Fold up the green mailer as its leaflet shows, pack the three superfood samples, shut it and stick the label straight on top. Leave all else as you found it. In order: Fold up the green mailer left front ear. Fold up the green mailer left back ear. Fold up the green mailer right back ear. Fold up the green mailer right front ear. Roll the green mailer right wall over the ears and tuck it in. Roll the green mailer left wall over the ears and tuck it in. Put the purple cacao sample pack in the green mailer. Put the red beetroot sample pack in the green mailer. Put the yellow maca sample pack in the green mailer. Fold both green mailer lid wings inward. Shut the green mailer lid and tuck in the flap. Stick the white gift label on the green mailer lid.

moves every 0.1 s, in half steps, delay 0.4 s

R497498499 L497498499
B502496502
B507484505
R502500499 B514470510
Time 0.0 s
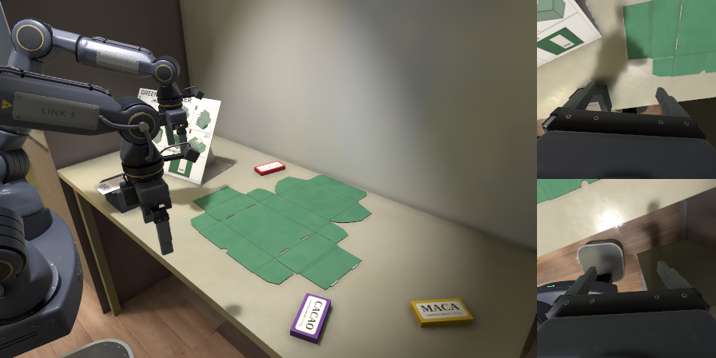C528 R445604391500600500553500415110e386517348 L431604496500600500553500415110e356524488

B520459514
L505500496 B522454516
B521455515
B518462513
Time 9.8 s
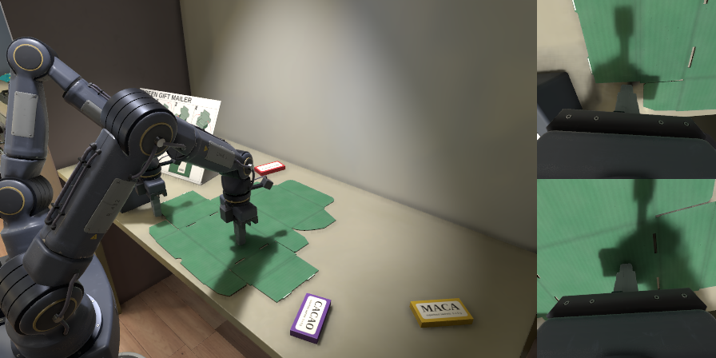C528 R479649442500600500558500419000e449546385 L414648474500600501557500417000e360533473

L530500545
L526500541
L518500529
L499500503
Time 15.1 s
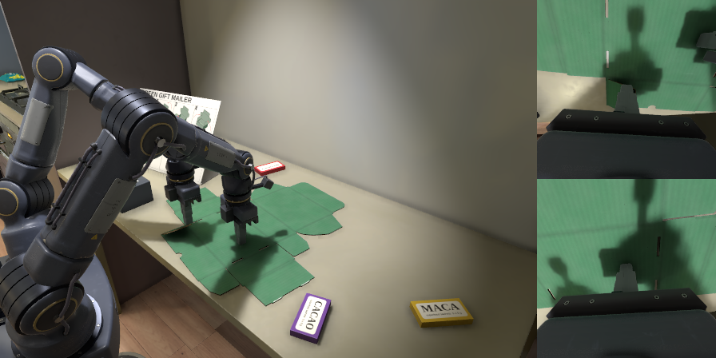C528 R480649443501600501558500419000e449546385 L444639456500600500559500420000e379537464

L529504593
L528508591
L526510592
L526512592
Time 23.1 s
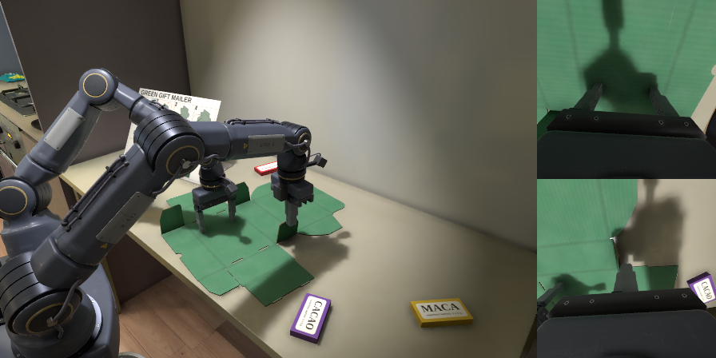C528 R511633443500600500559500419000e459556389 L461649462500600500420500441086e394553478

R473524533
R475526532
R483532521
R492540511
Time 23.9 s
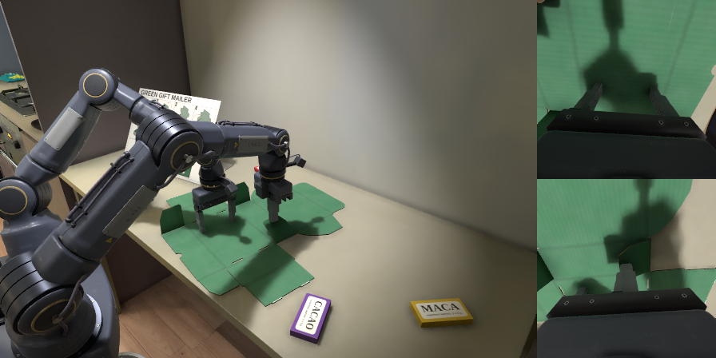C528 R501642456500600500559500419000e457558397 L461649462500600500420500441086e394553478

hold
hold
R493486490
R483464479
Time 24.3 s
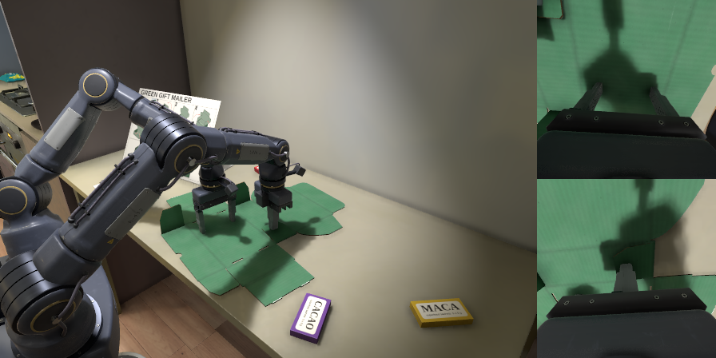C528 R501647456500600500559500419000e458560398 L461649462500600500420500441086e395553478

R473450457
R467448436
R464462420500498500500
R465478413
R468490409
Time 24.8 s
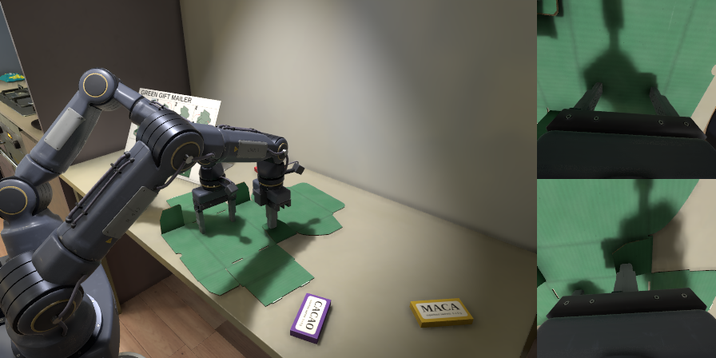C528 R500644454500600500559500419000e456557396 L461649462500600500420500441086e394553478

R470498408
R471504406
R471508406
R471510407
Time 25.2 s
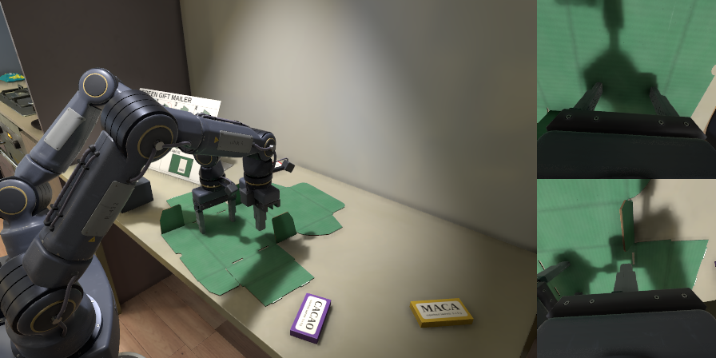C528 R491635435500600500560500420000e448543377 L461649462500600500420500441086e395553478

R472512409
R473518411
R477528418
R486538451
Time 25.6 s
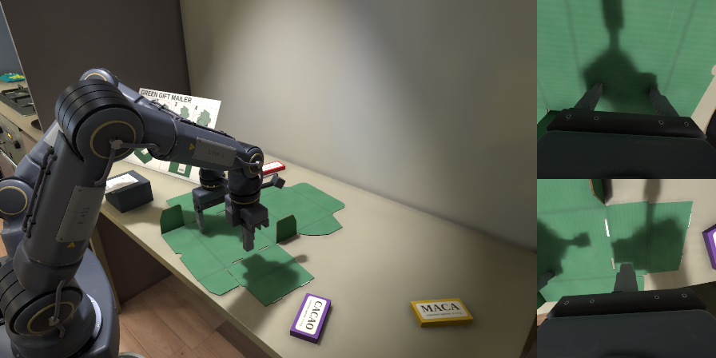C528 R486636417500600500560500420000e442538365 L461649462500600500420500441086e395553478

R494544483
R497540499
R497530504
R498518505
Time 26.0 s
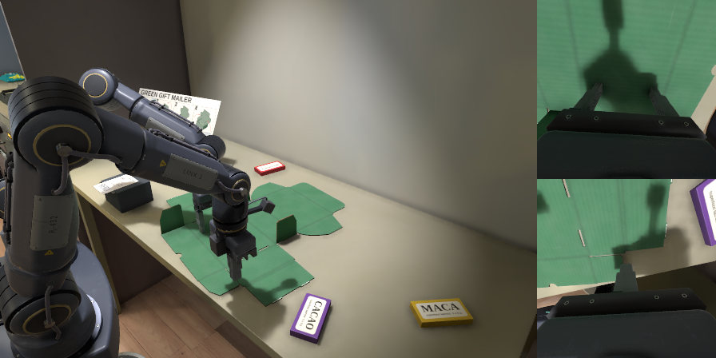C528 R479642396500600500560500420000e435535354 L461649462500600500420500441086e395554478

R496508506
R494504510
R493502512
R493496512
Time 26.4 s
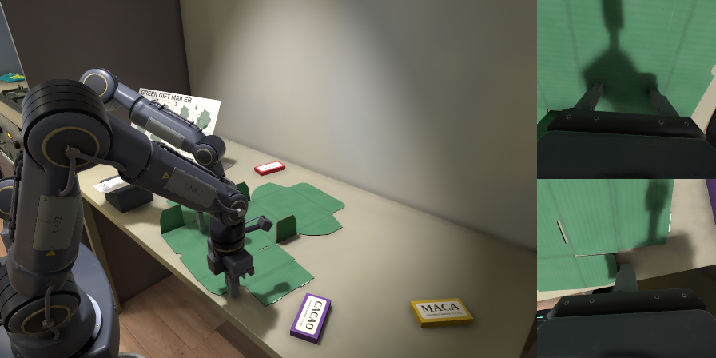C528 R479649396500600500560500420000e439536357 L461649462500600500420500441086e394553478

R494490507
R496480506
R495472509
R491464513
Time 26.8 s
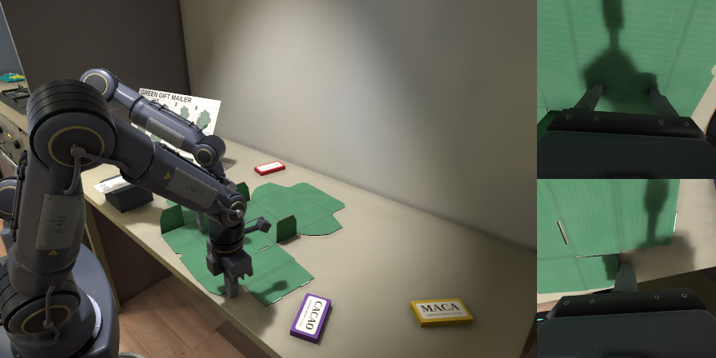C528 R477650397500600500560500420000e439536357 L461649462500600500420500441086e395553478

R486458518
R481456525
R479462530
R475468536
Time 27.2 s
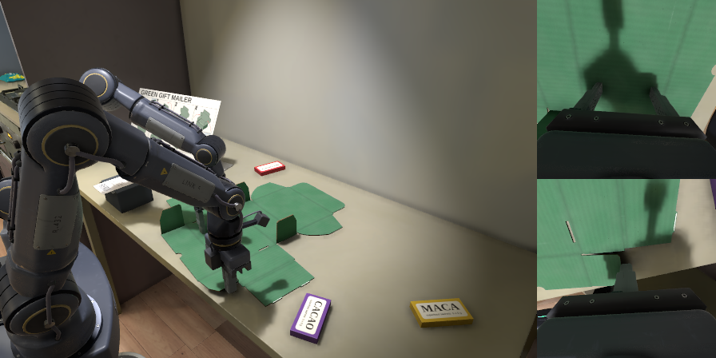C528 R477646398500600499560499420000e437535356 L461649462500600500420500441086e395553478

R471474541
R469484541
R471490541
R471498541
